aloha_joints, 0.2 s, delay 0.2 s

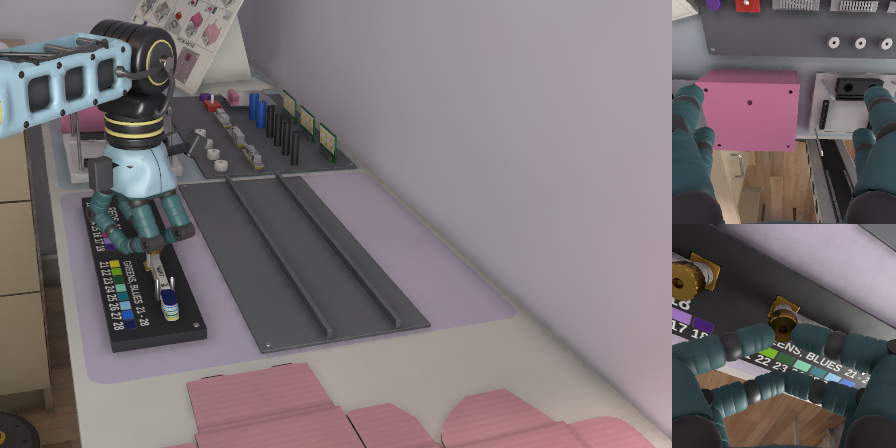R joints 9 70 -27 128 64 -90 107, 350 -296 813, 0 0 -100, 46 -89 0, 9, tips 19 -13 108, 19 12 109, -19 5 107, -19 -5 107. L joints 106 51 -94 94 -79 97 -47, 498 246 1023, 0 0 -100, 0 -100 0, 112, tips 19 66 131, 19 -66 131, -19 -66 131, -19 66 131. Torso joints 662. Base. Camera 243 -1046 1216, 38 82 -43, 92 -38 8
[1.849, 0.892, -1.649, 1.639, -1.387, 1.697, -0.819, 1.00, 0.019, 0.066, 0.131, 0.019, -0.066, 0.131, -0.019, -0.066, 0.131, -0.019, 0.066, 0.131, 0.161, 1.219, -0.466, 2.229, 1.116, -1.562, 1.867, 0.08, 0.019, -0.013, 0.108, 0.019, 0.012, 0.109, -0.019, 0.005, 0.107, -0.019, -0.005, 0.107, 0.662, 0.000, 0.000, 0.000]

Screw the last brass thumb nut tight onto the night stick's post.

[1.849, 0.892, -1.649, 1.638, -1.387, 1.697, -0.819, 1.00, 0.019, 0.066, 0.131, 0.019, -0.066, 0.131, -0.019, -0.066, 0.131, -0.019, 0.066, 0.131, 0.162, 1.220, -0.468, 2.227, 1.116, -1.561, 1.852, 0.13, 0.019, -0.017, 0.108, 0.019, 0.016, 0.109, -0.019, 0.008, 0.108, -0.019, -0.008, 0.108, 0.662, 0.000, 0.000, 0.000]
